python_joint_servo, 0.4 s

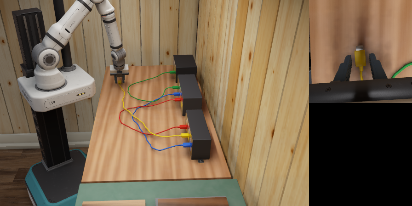R joints -88 42 127 80 18 -142, 3 436 18, -30 14 -94, 46 89 -2, 35. Torso joints 539. Base. Camera 1619 -412 935, -71 49 -51, 57 82 0
arm.servo_j([-1.543, 0.726, 2.215, 1.390, 0.318, -2.472])
arm.gripper.move(0.035)
torso.move(0.539)
base.move(0.000, 0.000, 0.000)

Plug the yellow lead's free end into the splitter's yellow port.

arm.servo_j([-1.544, 0.726, 2.215, 1.389, 0.318, -2.471])
arm.gripper.move(0.000)
